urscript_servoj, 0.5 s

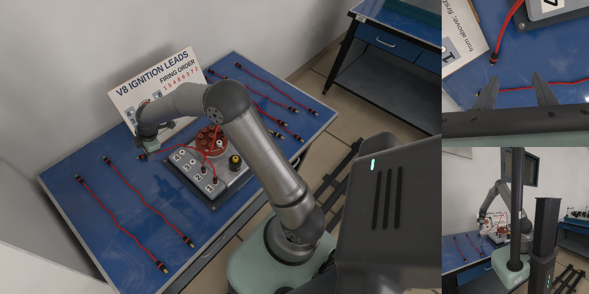R joints -6 37 5 96 7 35 105, 620 131 919, 18 16 -97, -97 19 -15, 51. Torso joints 525. Base. Camera 25 321 1768, 40 -40 -82, -70 -71 0
servoj([-0.1061, 0.6509, 0.0949, 1.6774, 0.1178, 0.6075, 1.8311])
rq_move(138)
set_torso([0.525])
set_base([0.000, 0.000, 0.0000])

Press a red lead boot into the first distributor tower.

servoj([0.0322, 0.8193, 0.2334, 1.5721, 0.2579, 0.4408, 1.7200])
rq_move(126)
